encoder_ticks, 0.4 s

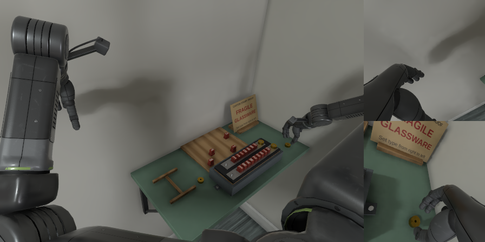R joints 25 88 -63 98 34 -32 78, 367 -560 45, 0 0 -100, 87 -49 0, 35, tips 15 22 124, 24 72 125, 6 72 126, -10 41 66, -22 39 59. L joints 75 39 -34 91 51 -104 27, 555 286 414, 0 0 -100, -100 0 0, 96, tips 15 12 123, 21 -106 124, 4 -106 125, -13 -107 122, -28 -104 102. Torso joints 350. Base. Camera 18 349 704, 66 -51 -56, -61 -79 0
2335,3053,1327,3161,2430,1684,2941,35,15,22,124,24,72,125,6,72,126,-10,41,66,-22,39,59,2901,2495,1667,3080,2629,869,2352,96,15,12,123,21,-106,124,4,-106,125,-13,-107,122,-28,-104,102,350,0,0,2048

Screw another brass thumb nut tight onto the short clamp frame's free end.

2331,3051,1324,3155,2420,1693,2948,36,14,21,124,24,71,125,6,72,126,-10,41,66,-22,39,59,2901,2495,1666,3080,2629,869,2352,96,15,12,123,21,-106,124,4,-106,125,-13,-107,122,-28,-104,102,350,0,0,2048
